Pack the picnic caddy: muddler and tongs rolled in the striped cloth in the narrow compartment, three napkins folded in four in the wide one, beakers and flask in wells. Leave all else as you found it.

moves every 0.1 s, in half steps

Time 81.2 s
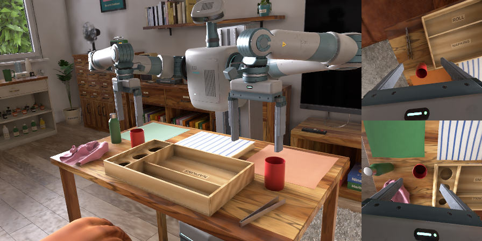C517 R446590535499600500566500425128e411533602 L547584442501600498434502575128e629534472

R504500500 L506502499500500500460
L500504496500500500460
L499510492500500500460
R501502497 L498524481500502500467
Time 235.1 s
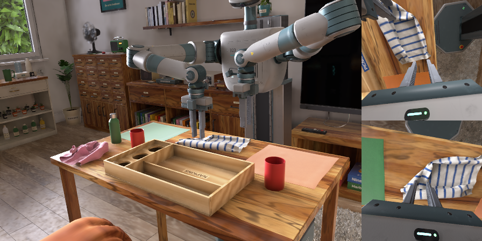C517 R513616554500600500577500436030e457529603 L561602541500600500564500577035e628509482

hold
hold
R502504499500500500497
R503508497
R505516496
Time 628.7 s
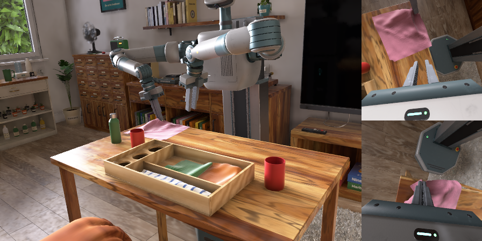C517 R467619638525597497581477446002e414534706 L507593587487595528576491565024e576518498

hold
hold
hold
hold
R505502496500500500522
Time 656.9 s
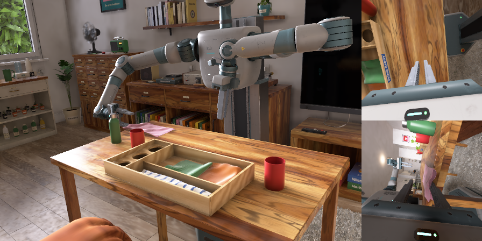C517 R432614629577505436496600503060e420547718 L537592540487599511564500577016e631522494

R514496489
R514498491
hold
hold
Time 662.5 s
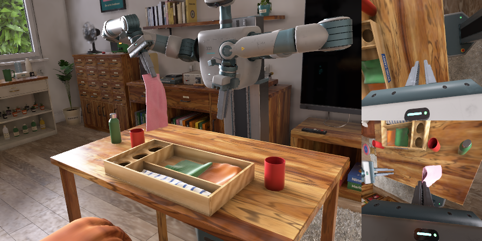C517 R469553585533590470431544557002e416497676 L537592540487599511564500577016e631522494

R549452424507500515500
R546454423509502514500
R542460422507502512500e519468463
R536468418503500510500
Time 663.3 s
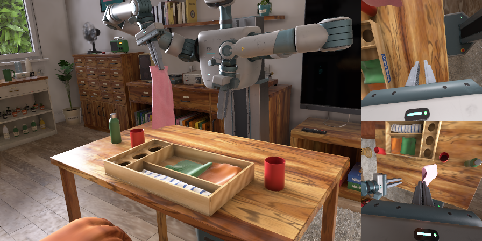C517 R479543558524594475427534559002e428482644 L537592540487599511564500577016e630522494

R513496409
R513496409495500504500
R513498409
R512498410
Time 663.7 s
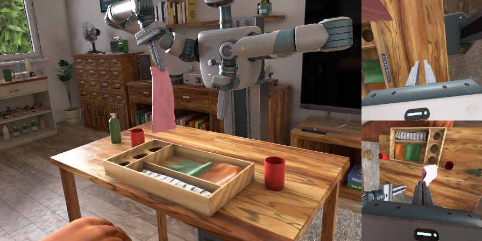C517 R480542543522594473426534558002e433482632 L537592540487599511564500577016e630522494

R508498413497502503500
R505498415497502503500
R499502420
R493502425497500503500
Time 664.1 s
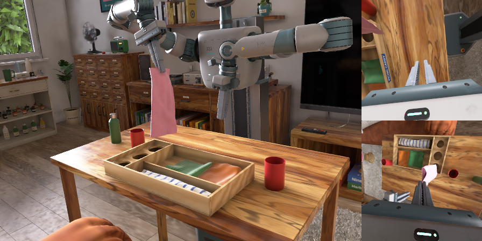C517 R481542530521594472426534558002e439483621 L537592540487599511564500577016e630522494

R487504431e484520506
R482504434
R481506436
R481506436498500501500
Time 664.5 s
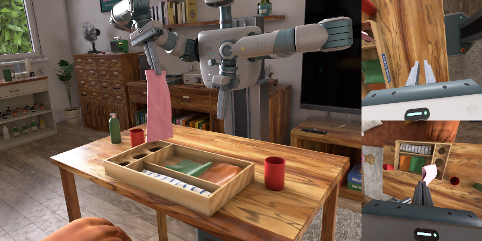C517 R478543519521594472426534558002e443485613 L537592540487599511564500577016e630522494

R481506436497500503500
R482506437
R483506444
R486504452
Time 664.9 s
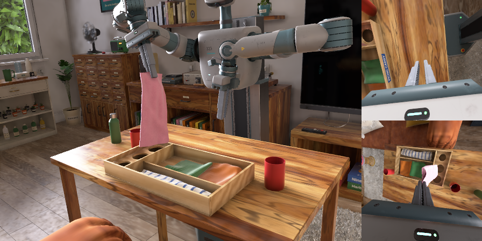C517 R474544510520593471426534558002e448489606 L537592540487599511564500577016e630522494

R489502465
R495502478
R498502488
hold
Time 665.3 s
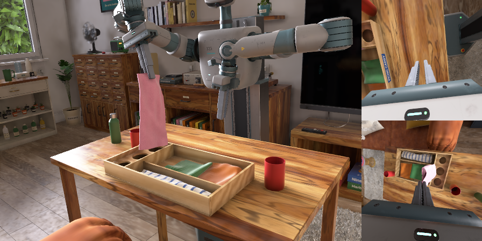C517 R473544506520593470426534558002e450490603 L537592540487599511564500577016e630522494

hold
hold
hold
hold
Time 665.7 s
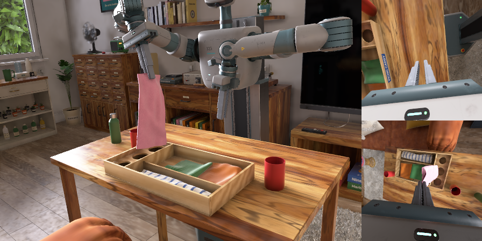C517 R473544506520593470426534558002e450490603 L537592540487599511564500577016e630522494

R500500497
hold
hold
hold
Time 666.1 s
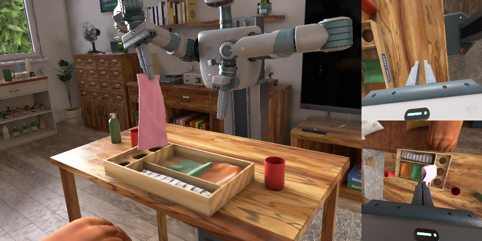C517 R473544506520593470426534557002e450490603 L537592540487599511564500577016e630522494

hold
hold
hold
hold
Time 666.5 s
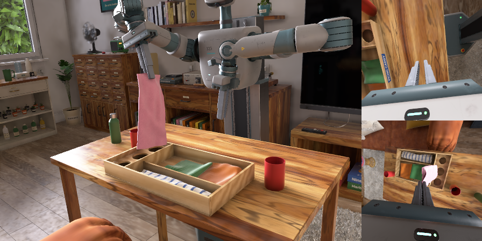C517 R473544506520593470426534558002e450490603 L537592540487599511564500577016e630522494

hold
hold
hold
hold
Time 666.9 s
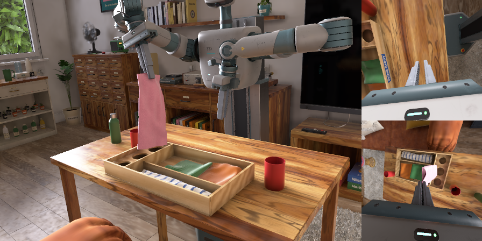C517 R473544506520593470426534558002e450490603 L537592540487599511564500577016e630522494

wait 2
R503502495
R506502495
R511502491501498502500
R515502490503496500500
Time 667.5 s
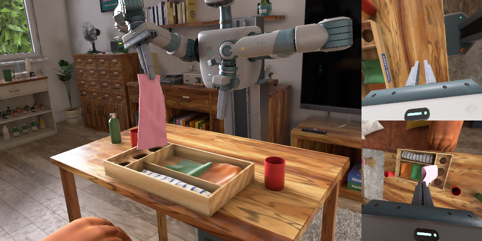C517 R474544506520593471425534557002e451490602 L537592540487599511564500577016e630522494

R521504485503494500500
R524506482502492499500
R529506479502490499500
R529506479503490497500
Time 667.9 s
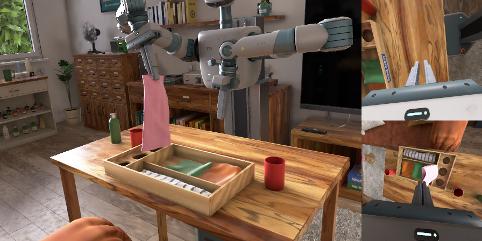C517 R477545503522594473423534554002e454492599 L537592540487599511564500577016e630522494

R526508478503492497500
R525512480502492499500
R519518482
R515524487500494500500
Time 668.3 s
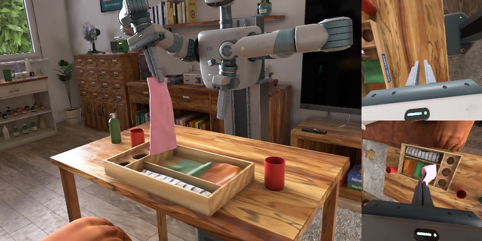C517 R481547500524594475421534551002e458494595 L537592540487599511564500577016e630522494

R511528491
R505532493
R503534495501498502500
R500536497
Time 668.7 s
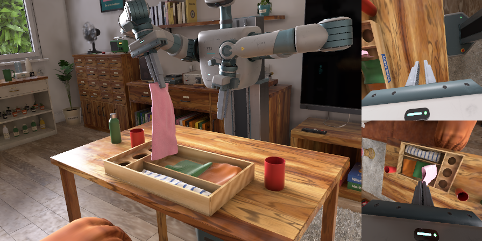C517 R482552500524594475420534550002e457497594 L537592540487599511564500577016e630522494

R500534500
R498532501
R496530501
R497526500502500499500
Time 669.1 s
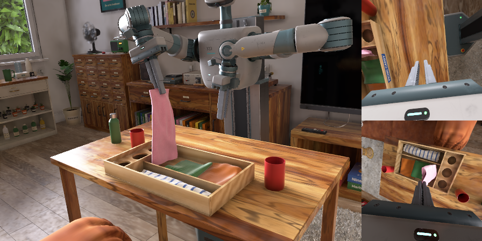C517 R481557500524594476420533550002e456499594 L537592540487599511564500577016e630522494

R499520498
R502512499
R502506499
hold
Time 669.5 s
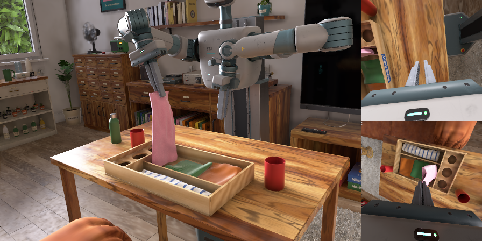C517 R481559500525594476420534550002e455501594 L537592540487599511564500577016e630522494

hold
hold
R502502496
R503506495
R505512493
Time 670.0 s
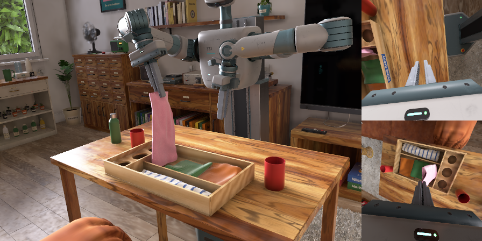C517 R481559500525594476420534550002e455501594 L537592540487599511564500577016e630522494

R508520491500502500500
R510528487500504500500
R513534484
R516538482499504498500
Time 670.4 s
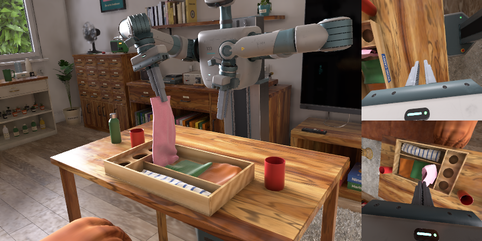C517 R483564499524594476421534551002e456503593 L537592540487599511564500577016e630522494

R519538482499504498500
R520538481497506497500
R522536479
R523538478499504498500
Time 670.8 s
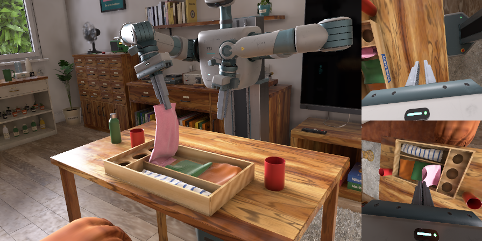C517 R486570496525593474423536553002e457506591 L537592540487599511564500577016e630522494

R525536477499504498500
R525534477
R525534477499502498500
R525534477497502497500
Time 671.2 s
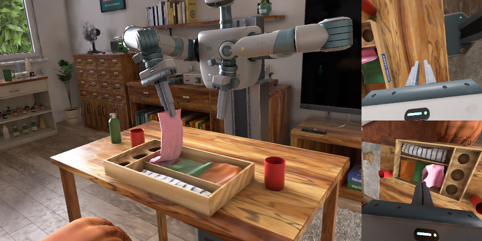C517 R490575492526593473424537554002e459510588 L537592540487599511564500577016e630522494

R527534476
R524534475497504497500
R524534475
R525536477
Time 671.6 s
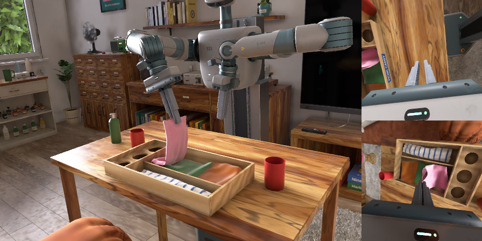C517 R494580489527592472426538555002e462514585 L537592540487599511564500577016e630522494

R527534476499502498500
R525532474
R525532477497502497500
R522530479
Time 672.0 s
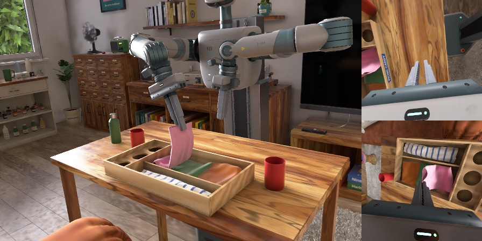C517 R498586486528592471427540555002e466518583 L537592540487599511564500577016e630522494

R518526480499502498500
R513518484
R510512490
R505506493
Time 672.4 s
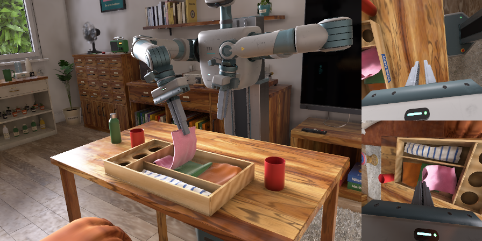C517 R500588484528591470427540556002e468520581 L537592540487599511564500577016e630522494

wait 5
R499504496
hold
hold
hold
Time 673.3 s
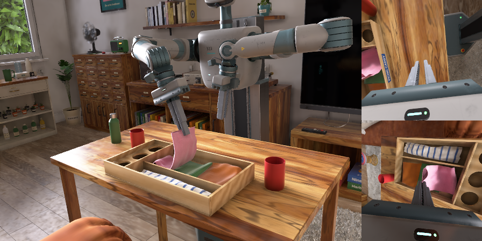C517 R500588484528591470427540556002e468521581 L537592540487599511564500577016e630522494

hold
R500500497
R499496498
R493484504
R488474510503502500500
R481462515504502502500
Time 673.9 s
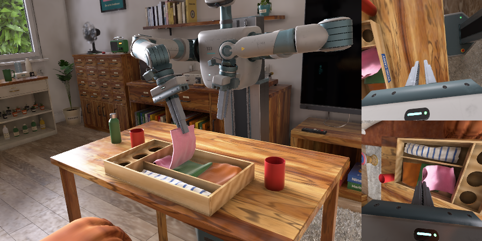C517 R499586485528591470427540556002e467519582 L537592540487599511564500577016e630522494

R480456519
R477450519504500502500
R474448522504502502500e430450553
R474446522507502502500e435452553
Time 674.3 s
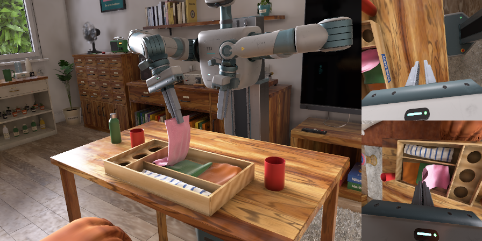C517 R495578488527592472428539557002e464513585 L537592540487599511564500577016e630522494

R475446523
R475450523507502502500
R474452522
R474456522504502502500
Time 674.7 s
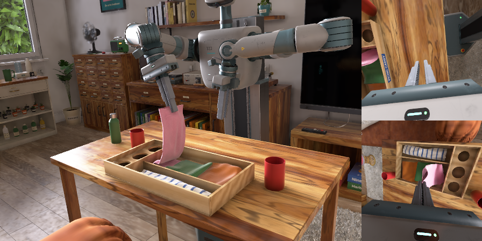C517 R490570493525593474428536559002e462507587 L537592540487599511564500577016e630522494

R474458522503502500500
R474460522504504499500
R474462522504504499500
R474468522
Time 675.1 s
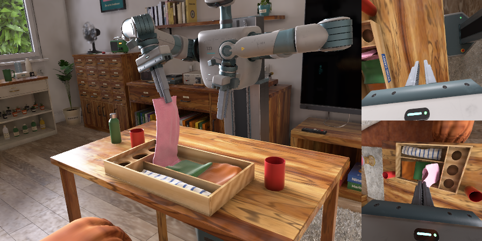C517 R486562497525594475429535561002e459502591 L537592540487599511564500577016e630522494

R474474522503504500500
R474484522503504500500
R475492520503506500500
R478498518
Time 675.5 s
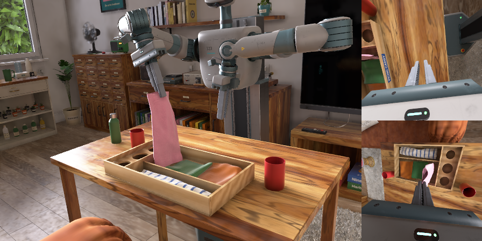C517 R481559501525594476431534563002e455499594 L537592540487599511564500577016e630522494

R480502514502504499500
R486502509
R491502505502502499500
hold
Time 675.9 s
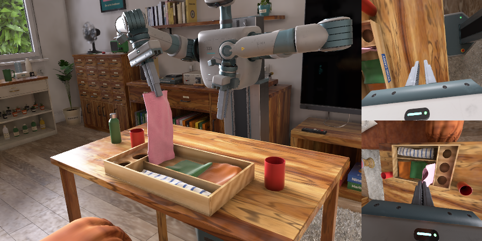C517 R478559503525594476432535565002e452499597 L537592540487599511564500577016e630522494

R500502500
hold
hold
hold
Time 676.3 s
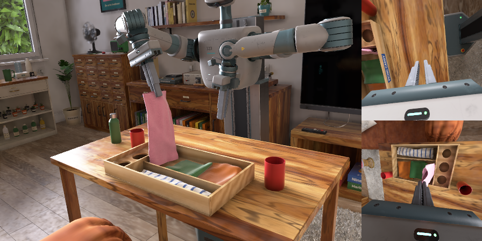C517 R478559503525594476432534565002e452499597 L537592540487599511564500577016e630522494

hold
hold
hold
hold
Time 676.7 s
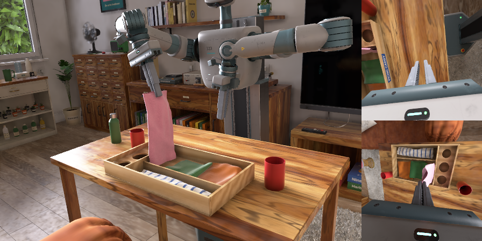C517 R478559503525594476432534565002e452499597 L537592540487599511564500577016e630522494

hold
hold
hold
hold
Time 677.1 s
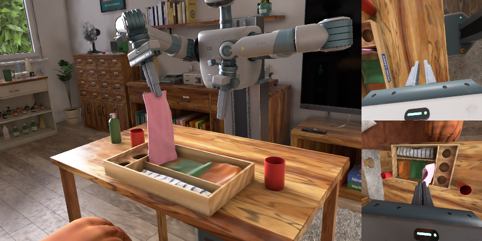C517 R478559503525594476432534565002e452499597 L537592540487599511564500577016e630522494

hold
R502502496
R503506495
R505512491
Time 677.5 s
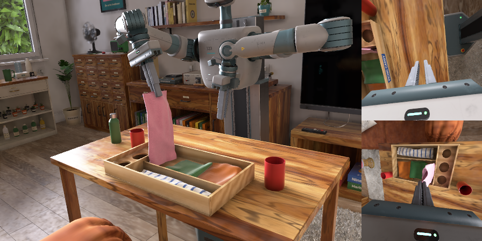C517 R478559503525594476432534565002e452499597 L537592540487599511564500577016e630522494

R508518488
R513524481498500501500
R519526479
R524528475497498500500
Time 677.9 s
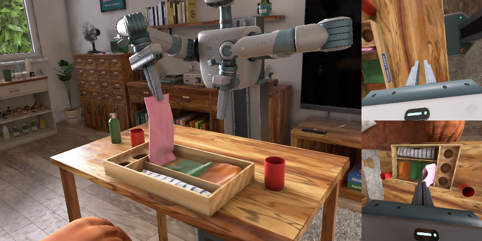C517 R480562501525594476432535565002e454501595 L537592540487599511564500577016e630522494

R527526473
R530526470497498500500
R531526472
R531526472
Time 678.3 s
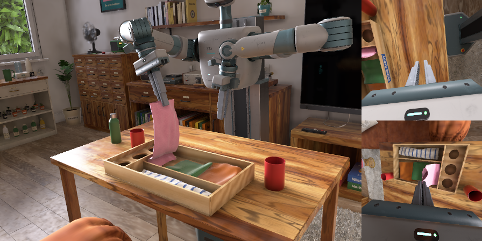C517 R484566497525593475431536563002e457504591 L537592540487599511564500577016e630522494

R530528473497498500500
R530530473
R527532473497498500500
R528532474
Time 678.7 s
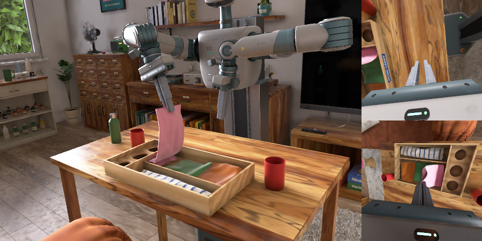C517 R489571493526593474431537562002e460508588 L537592540487599511564500577016e630521494

R528532474497500500500
R528532474497500500500
R528532474497498500500
R527532476497498500500
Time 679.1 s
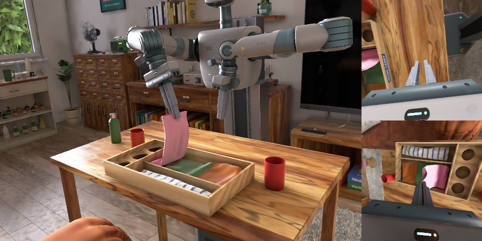C517 R493576489526593473431538561002e464511585 L537592540487599511564500577016e630521494

R525534474497498500500
R527536476497498500500
R525536477497496500500
R523536478496496501500
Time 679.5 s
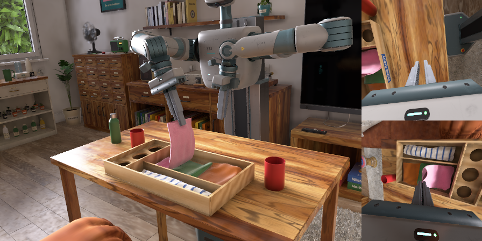C517 R497581486527592472430539560002e467516582 L537592540487599511564500577016e630521494

R523536478496496498500
R521534478
R518528480497498500500
R513520484
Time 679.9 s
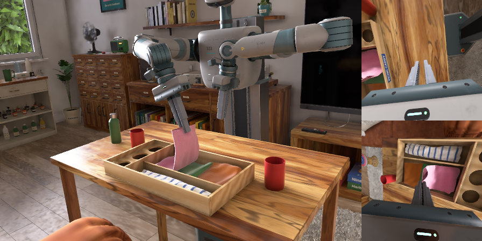C517 R501586483528591471429540558002e470520580 L537592540487599511564500577016e630521494

R510514490
hold
hold
hold
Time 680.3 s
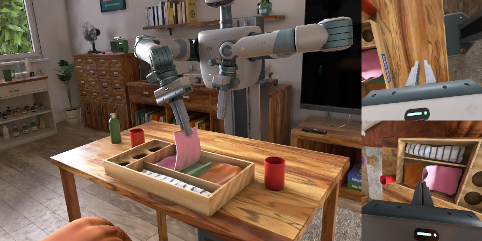C517 R502588482528591470429540557002e471521580 L537592540487599511564500577016e630521494

hold
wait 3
R497502497
R496504498499500498500
R488508505
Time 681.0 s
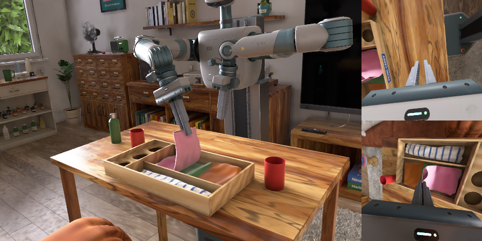C517 R501588482528591470429541557002e470521580 L537592540487599511564500577016e630521494

R483512511
R473514517497500497500
R468518521
R465522521496498495500
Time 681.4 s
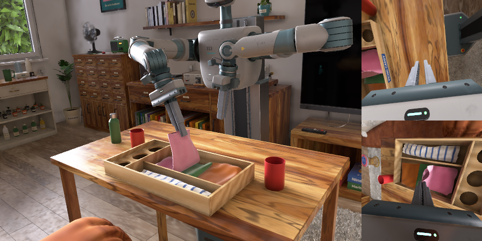C517 R497590485529590468430543557002e464521583 L537592540487599511564500577016e630521494

R467526522
R470528520499498496500
R471532519499500496500
R473534517
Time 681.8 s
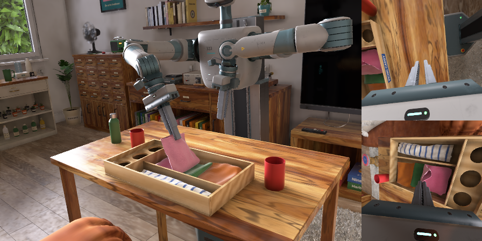C517 R492594489532589467430545555002e457524587 L537592540487599511564500577016e630522494

R474534519497500497500
R474534516
R479536515
R482538512499500498500
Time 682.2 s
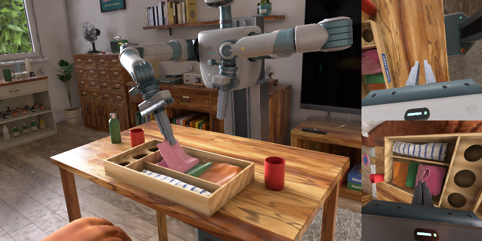C517 R487600492533588466431547555002e452527591 L537592540487599511564500577016e630522494

R486540509499500498500
R488540507499500498500e444520549
R488540507499500498500
R491538505
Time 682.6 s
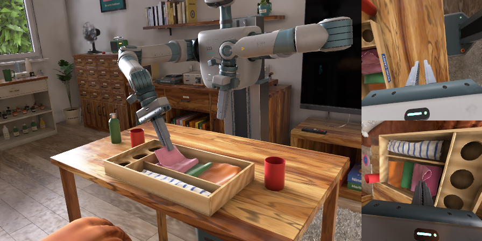C517 R485606494534588466431548554002e449530593 L537592540487599511564500577016e630522494

R495538504
R497536503
R498534501
R500530500
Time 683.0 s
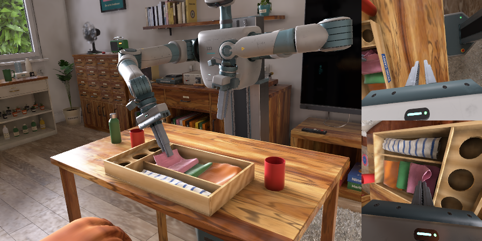C517 R484611494534588465431548554002e449533593 L537592540487599511564500577016e630522494

R500524500
R502518499
hold
hold
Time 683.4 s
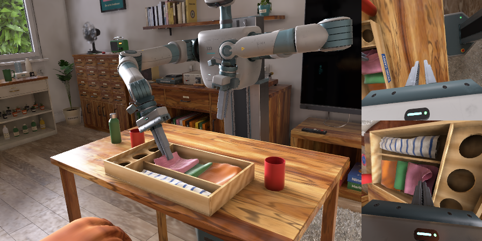C517 R484614494534588465431548554002e449535593 L537592540487599511564500577016e630522494

hold
hold
hold
hold
R503504500
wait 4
R502502499500500500512
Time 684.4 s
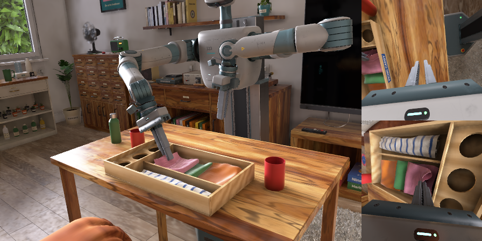C517 R484614494534588465431548554002e449535593 L537592540487599511564500577016e630522494

hold
hold
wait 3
R502500499
R500498500
